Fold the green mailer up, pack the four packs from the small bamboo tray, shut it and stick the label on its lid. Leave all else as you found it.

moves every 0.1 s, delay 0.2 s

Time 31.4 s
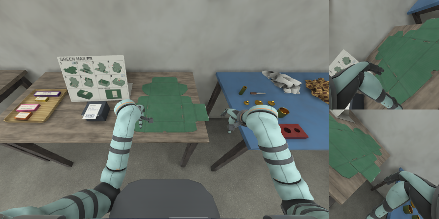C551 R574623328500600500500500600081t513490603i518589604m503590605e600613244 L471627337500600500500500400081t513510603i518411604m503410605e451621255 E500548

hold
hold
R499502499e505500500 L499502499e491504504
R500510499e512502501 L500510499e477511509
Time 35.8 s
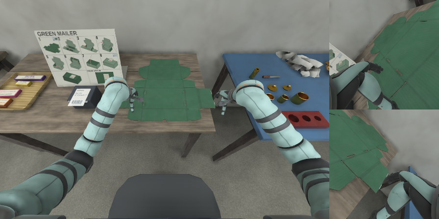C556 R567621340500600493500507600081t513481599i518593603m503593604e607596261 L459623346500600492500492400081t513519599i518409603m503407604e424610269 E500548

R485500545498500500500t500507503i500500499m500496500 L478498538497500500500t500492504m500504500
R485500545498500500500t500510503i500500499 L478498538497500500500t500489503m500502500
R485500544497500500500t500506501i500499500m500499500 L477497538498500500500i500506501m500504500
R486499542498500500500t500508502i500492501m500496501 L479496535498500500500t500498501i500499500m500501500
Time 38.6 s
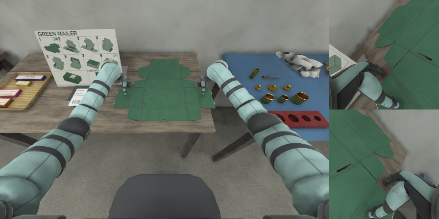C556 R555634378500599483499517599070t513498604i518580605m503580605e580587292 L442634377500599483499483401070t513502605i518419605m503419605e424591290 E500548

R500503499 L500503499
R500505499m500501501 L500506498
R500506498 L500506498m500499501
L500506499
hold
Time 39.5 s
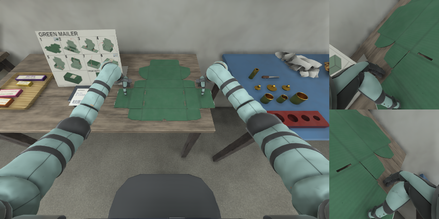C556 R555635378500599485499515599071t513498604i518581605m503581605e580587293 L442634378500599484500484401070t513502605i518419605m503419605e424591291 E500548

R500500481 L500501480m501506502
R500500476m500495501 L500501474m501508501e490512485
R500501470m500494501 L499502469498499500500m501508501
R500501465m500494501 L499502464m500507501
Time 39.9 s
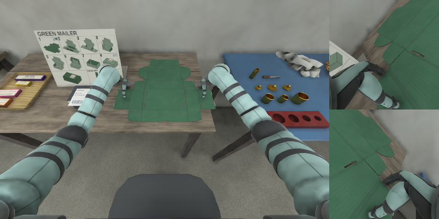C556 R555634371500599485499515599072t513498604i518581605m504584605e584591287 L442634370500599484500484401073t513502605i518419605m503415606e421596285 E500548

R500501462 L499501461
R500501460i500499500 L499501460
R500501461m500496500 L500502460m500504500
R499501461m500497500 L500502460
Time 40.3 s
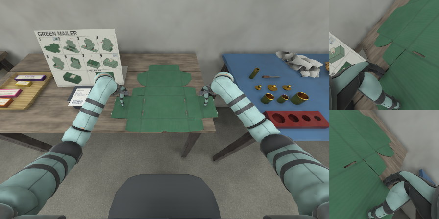C556 R555634356500599485499515599071t513498604i518581605m504581606e592597277 L442634355500599485500485401070t513502605i518419605m504420606e416604274 E500548

R500500462 L499501461
R500500464498499500500 L499501464
R500500468m500499500 L499501467m500501500
R499500475 L500501474
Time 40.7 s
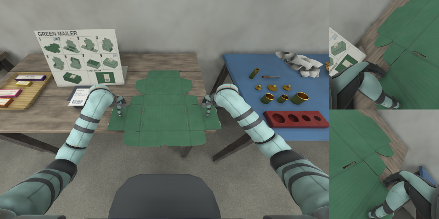C556 R555634340500599485499515599069t513498604i518580605m504579605e598602266 L442634338500599484500484401069t513502605i518419605m504421606e412611261 E500548

R499500483m500500501 L500500482m499501500
R500496493 L500497492m499501500
R500490501 L499491501
R500478506m500501499 L500478506m500499500
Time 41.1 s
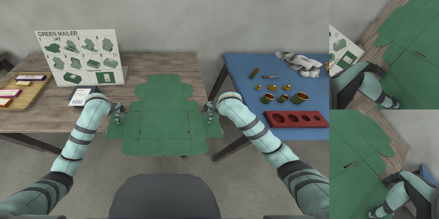C556 R555634331500599484499516599070t513498604i518580605m503580606e602603259 L442634329500599484500484401069t513502605i518419605m503421605e411614252 E500548

R500469506 L500469506m500498500
R500478503 L500478503
R500492499 L500491500
hold
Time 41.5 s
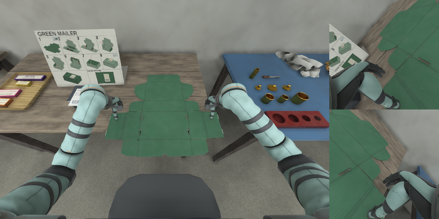C556 R555625333500599483499517599070t513498604i518580605m503580605e602600263 L442625331500599483500483401069t513502605i518419605m503420605e412612257 E500548

hold
B499500500
B491498502
B478495504
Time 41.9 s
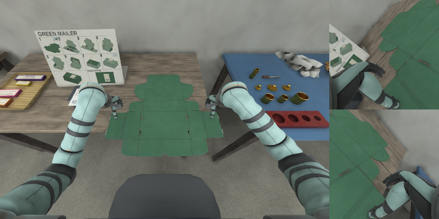C556 R555624333500599483499517599070t513498604i518580605m503580605e602600264 L442624331500598483500483402070t513502605i518419605m503420605e412612258 E500548

B469493506
L501495493 B472493505
B484496503
hold
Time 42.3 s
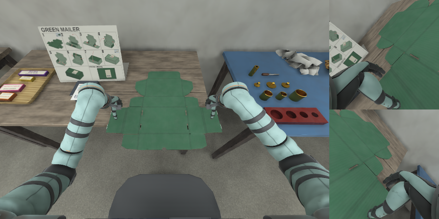C556 R555624332500599483499517599070t513498604i518580605m503580605e603600264 L442624331500599483500483401070t513502605i518419605m503420605e412612259 E500548

hold
hold
hold
hold
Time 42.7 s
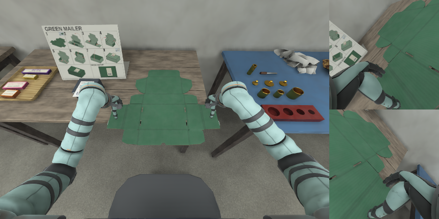C556 R555625333500598483499517598070t513498604i518580605m503580605e602600263 L442625331500598482500482402070t513502605i518419605m503420605e412612258 E500548

hold
hold
hold
hold
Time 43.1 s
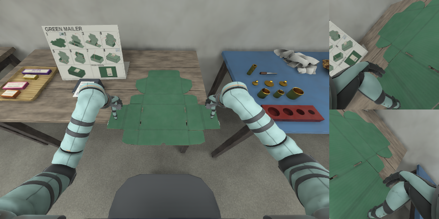C556 R555624333500599483499517599070t513498604i518580605m503580605e602600264 L442624332500599483500483401070t513502605i518419605m503420605e412612259 E500548

hold
Re507492503
Re515482507
Re517477509
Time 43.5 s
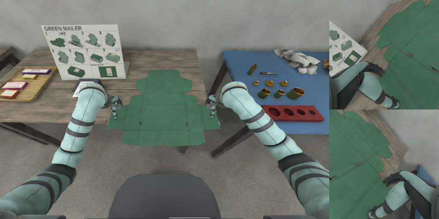C556 R555624333500599483499517599070t513498604i518580605m503580605e602600263 L442624331500598483500483402070t513502605i518419605m503420605e412612258 E500548

Re512481507
hold
hold
hold
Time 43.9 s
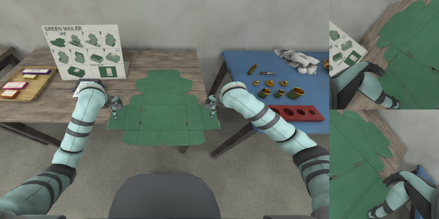C556 R555624333501599483499517599070t513498604i518580605m503580605e609592266 L442624331500598483501483402070t513502605i518419605m503420605e412612258 E500548

hold
hold
R501497504499502506500 L509499497504505505500t500506500i500495500m501494500
R502496510498504512500 L519499495507511509500t500511498i500489498m501488499
R503496511497505514500 L522499495508513510500t500511497i500489497m500488498
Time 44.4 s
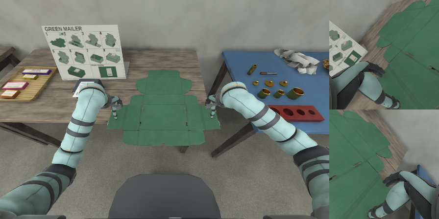C556 R555624333499598483499517598070t513498604i518580605m503580605e609591267 L442624331499599483500483401070t513502605i518419605m503420605e412612258 E500548

R503496511497505514500 L522500495509513510500t500507497
R503496511497505513500 L522500494509513510500
R502496511497506513500 L521500494508513510500
R502496511498506514500 L521500495508512510500
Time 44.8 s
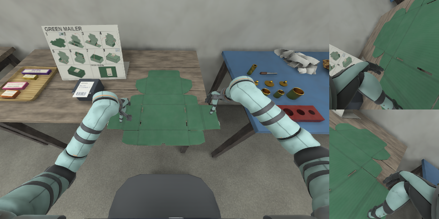C556 R556623338477595479502522597070t513498604i518580605m503580605e609591266 L451625330481598498482495402081t513513602i518408603m503407604e412612257 E500548

R503496511498505514500 L521501495508512510500
R503496510497505513500 L521501494508513511500
R502496510497505513500 L521500494508513510500
R501497511498505513500 L520500495508513510500
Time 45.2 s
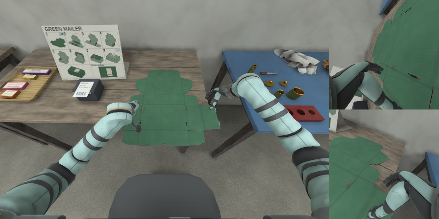C556 R556622344456587477505527596070t513498604i518580605m503580605e609592266 L461625328466593516464502407081t512514601i518407602m503407604e412612258 E500548

R502497511498505513500 L520501495508513510500
R502497510497505514500 L520501494508513510500e498494511
R502496510497505514500 L520501494508512510500e499494512
R501497510498505513500 L519501495508512510500
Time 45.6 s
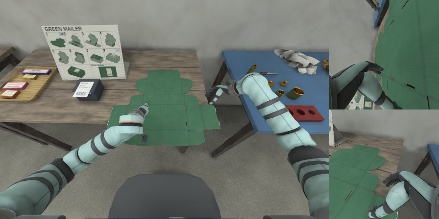C556 R557620349437574478506533594070t513498604i518580605m503580605e607593267 L470626327457583535445506417081t512514601i518407602m503407604e412611261 E500548

R501497510498506513500 L519502495508513510500
R501497510497506513500 L517504495508513509500
R502497510497505513500 L514508495507511508500
R501497510497505514500 L509513497504506505500
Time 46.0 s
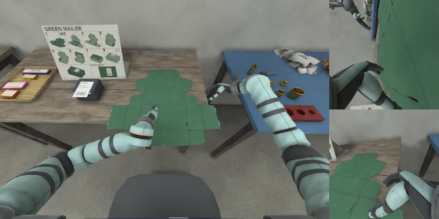C556 R557619354421558481506538592070t513498604i518580605m503580605e604595268 L478627326453570554429506430081t512514601i518407602m503407604e412608266 E500548

R501497510497505514500 L505518498
R501497510498505513500 L501517499
R500498510498506513500 L499514499501500500500
R500499509497506513500 L499508498506500500500e498499500
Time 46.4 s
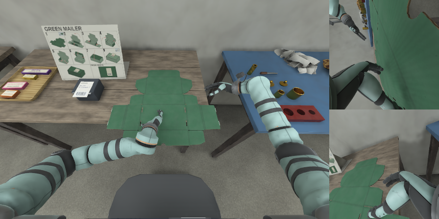C556 R558618359409539484504544590070t513498604i518580605m503580605e600596270 L482633325453564561424504436081t512514601i518407602m503407604e413608267 E500548

R499499509497505513500 L500502497511500499500
R497502510498505513500 L499501498513500499500t504500500
R495506511498504511500 L498501498513500500500
R490515515498503506500 L498501498514501500500t507500501
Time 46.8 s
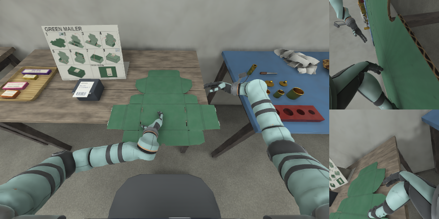C556 R557618364402519491501548588070t513498604i518580605m503580605e596598273 L482636325453557567424512437081t508514601i518407602m503407604e413608266 E500548

R486520518 L498501498513501499500
R489514512500500500500 L498500499508500499500t508500501
Lt509500500
L499500500501500499500
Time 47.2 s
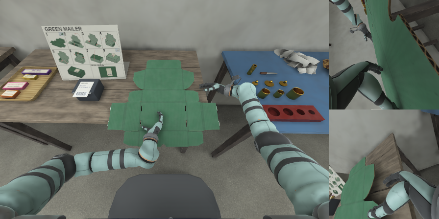C556 R553625371401510494500550587070t513498604i518580605m503580605e588597280 L482636324453543577423523440081t509514601i517407602m503407604e413610264 E500548

Lt510500500i501500500
hold
Lt511500500
R499498499 Lt511500500
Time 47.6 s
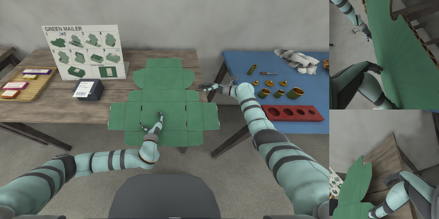C556 R553625371401510494500550587070t513498604i518580605m503580605e586596282 L482636324453542577423523440081t510515601i517407602m503407604e413610264 E500548

Lt512500500
hold
Li502501500
L499501500t513500501
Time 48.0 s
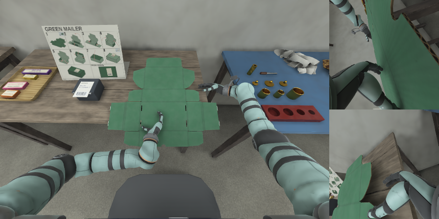C556 R553625371401510494500550587070t513498604i518580605m503580605e586596282 L482636324453542578423523441081t510515601i517406602m503407604e413610264 E500548

hold
R492498499 Lt513500500
R478498499 Lt514500500
R469498499
R467498500 Lt514499500
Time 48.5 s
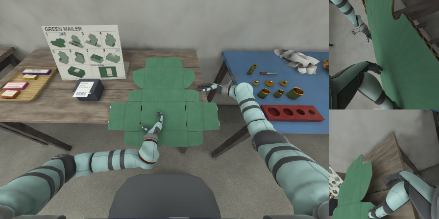C556 R550625371401511494500550587070t513498604i518580605m503580605e586597281 L482636324453542578423523441081t511515601i517407602m503407604e413610264 E500548

R467499500
R467498499 Li502501501
R475497498 L499502501497500499500t514499500
R489496498501500500500 L499502502492500499500
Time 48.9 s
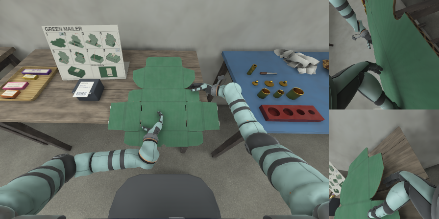C556 R536625371401511494500550587070t513498604i518580605m503580605e581600280 L482636324453542578423523441081t512515601i517406601m503407604e413610264 E500548

R498495498502500500500 L499502502488499499500i503502501e499497505
R500494498502500500500 L499503502486499499500t514499500
R500494498502500500500 L499503503486499499500t514500499
R500494498502500500500 L499504503486499499500
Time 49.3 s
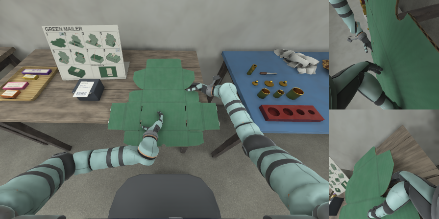C556 R531623371401511494500548587070t513498604i518580605m503580605e580602279 L482636325453552571423515438081t513514601i516406602m503407604e413609266 E500548

R500489494504500500500 L499504503489499500500
R500481487508500500500 L499505502494499500500i506503502
R500477481510500500500 Lt510499500
R500477477511500500500 Lt499497501i506505502m501502500
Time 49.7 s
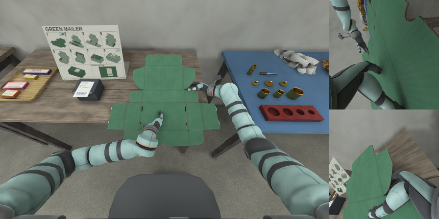C556 R531621369401511494500545589071t513498604i517581605m503580605e581603277 L483636325454563563423506437081t517515601i514406601m503407604e413608267 E500548

R500481475511500501500e505515474 Lt496489503i505509503m501504501
R500484473510500501500i501495501e502515473 Lt496486503i505510503m501505500
R499488478508499500500 Lt498491503i505507503m501502501
R499494489i500494501 Lt500497501i505505502m501500500
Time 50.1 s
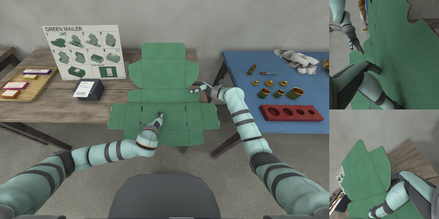C556 R531611358401512497501529596072t513498604i518584604m503580605e585609266 L483636325455564563423507437081t514512602i512407602m503409604e412608267 E500548

Ri500495501 Lt501502500i505503502m501498500
Ri500495501 Lt502504499i505502501
R499498500 Lt502504499m501498500
R499498499501500500500i500495501 Lt502504499i505501501
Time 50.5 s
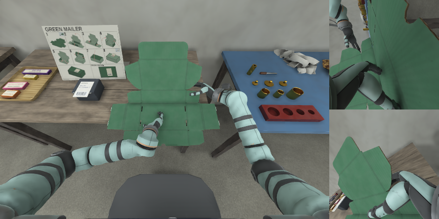C556 R531609354401512497500524597071t513498604i518582605m503581605e586612261 L483636325455564562423507437081t510508603i512408602m503409604e413608267 E500548

R499495491503500500500 Lt502504499
R499491478507500500500 Li505501501
R499489470509500500500i501496501 Lt502503499m501499499
R499489468510500500500
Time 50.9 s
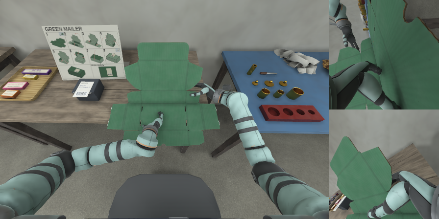C556 R531608351401512498500521598070t513498604i517581605m503581605e586612259 L483636325455564563423507437081t511511602i512407602m503408604e413608267 E500548

R499495468510500500500
R499503468510500500500
R499508468511499501500 Lt503499500i505502501
R499512469511499500500i500499500e484510466 Lt503497501i504504501m500501500
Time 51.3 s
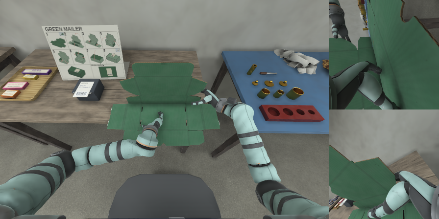C556 R531605339401513500501508600070t513498604i518578606m503582605e587617246 L483636325454564562423507437081t510513601i513406601m503407603e413608267 E500548

R499516471510499500500i500501500m500497501e481509467 Lt503496502i504504502
R498519473510499500500i500503499 Lt503492503i504507503m500503501
R499515481508500500500m500496501 Lt503487503i504511504m500504501
R499507491m500495500 Li503510503
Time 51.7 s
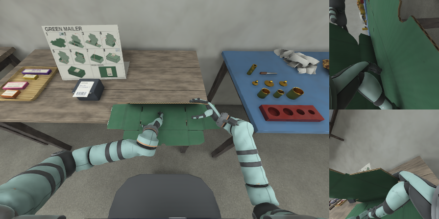C556 R531612324401512502501489599070t513498604i518578606m503583605e580621230 L483636325454564562423506436081t509513601i514406601m503408603e413608267 E500548

R499502497 Lt504493502i503507502m500501500
R499500498500499500500m500495500 Lt505499501i503503501m500498500
Lt506501501i503501501
R499500499 Lt506503500i503500501m500497500
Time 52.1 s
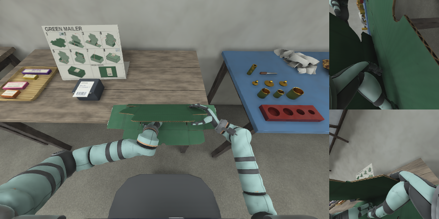C556 R531615320401512503501484599070t513498604i518580605m503581605e576622224 L483636325453564561423505436081t507507602i515410602m503411604e413608267 E500548

R499500498 Lt506504500
R499500498501500500500 Li503499500
R499500498 Lt506505499
R499500498 Lm500499499
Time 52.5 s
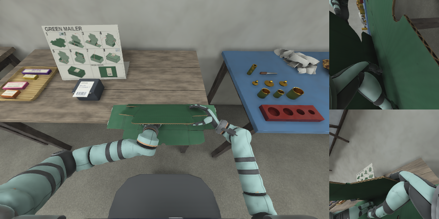C556 R531615320401512502500483599070t513498604i518580605m504580605e576622224 L483636325453564561423505436081t507508603i514409603m503408604e413608267 E500548

R499500499m500498500 Li503499500
R500500499
R500500498501500500500 Lt506504500
R499501498
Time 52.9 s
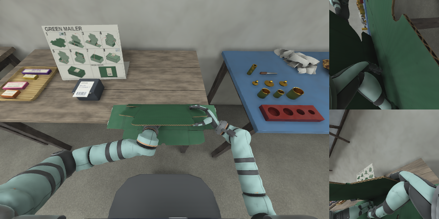C556 R531616320401512503501483598070t513498604i518580605m504580605e576622223 L483637325453564562423505436081t507509602i514409603m503407603e413608267 E500548

hold
R500500498
R500500498 Lt506503499
R499501498501500500500m499497499e504499499
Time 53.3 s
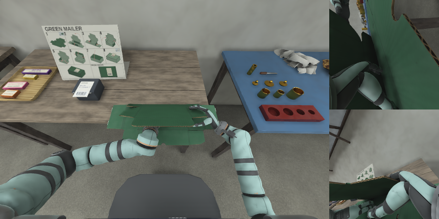C556 R531616319401512503501482598070t513498604i518580605m504581605e575622223 L483637325453564562423505436081t507511602i514408603m503407603e413608267 E500548

Re507498499
R500500498
R500501498 Li503499500
Re504499500
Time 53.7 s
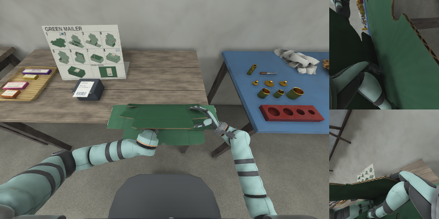C556 R531617319401512503501480598070t513498604i518580605m504581605e577622222 L483637325454564562423505436081t507511601i514408603m503407603e413608267 E500548

R500500498m498496501
R500501498501500500500
Rm498495501
R500500498
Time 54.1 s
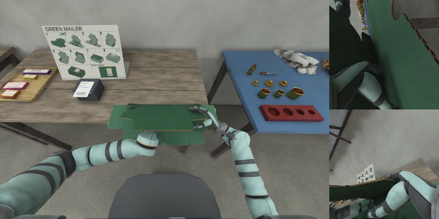C556 R531618318401512503501480598071t513498604i518580605m504582605e578621222 L483637325453564562423505436081t507512601i514408603m503407603e413608267 E500548

R500493505497500499500
R499481517492500499500
R499476525488500500500
R500476529488500501500
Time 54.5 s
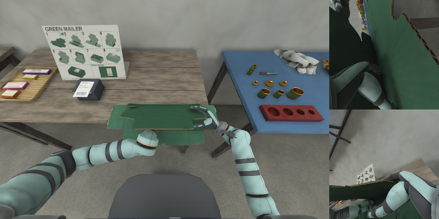C556 R531616320401512503501483598069t513498604i518580605m503579605e579621223 L483637326453564562423505436081t507512601i514408602m503407603e413608267 E500548

R500479532489500500500m501500500
R500484534489500500500e513489540
R500489535488501500500m501501500e507489540
R500493536488501500500m500502500
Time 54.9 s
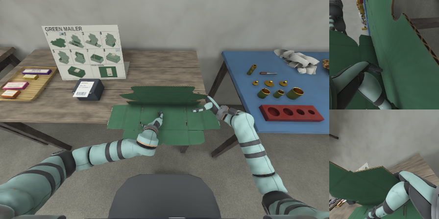C556 R531607334401512500500501600069t513498604i518580605m503578606e589617238 L482637325453564562423505436081t507512601i514408603m503407603e413608267 E500548

R500502535489500500500
R501512532489500500500m500502500
R501517531488501499500
R500517531488501499500
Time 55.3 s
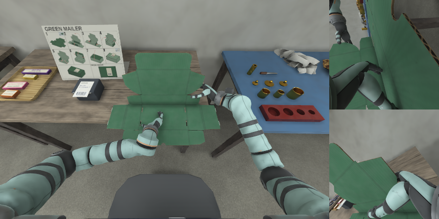C556 R531606349401511497499518598069t513498604i518580605m503579606e591612255 L483637325453564562423505436081t507512601i514408603m503407603e413608267 E500548

R500511523491501500500
R499504509
hold
R500498499
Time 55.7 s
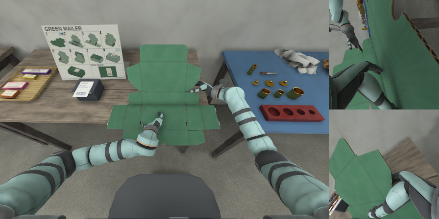C556 R532613360401511496500533594070t513498604i518580605m503580606e589607267 L483637325453564562423505436081t507512601i514408603m503407603e413608267 E500548

Rt500501500i500499500
R512499500t500507500i500493500m500494500 Lt506503500i502499499m500499500
R533501501499500499500t500512500i500488500m500489500 Lt506506498i503496497m500496498
R543502497500500499500t500512500i500487500m500488500 Lt504508497i503493496m500493496
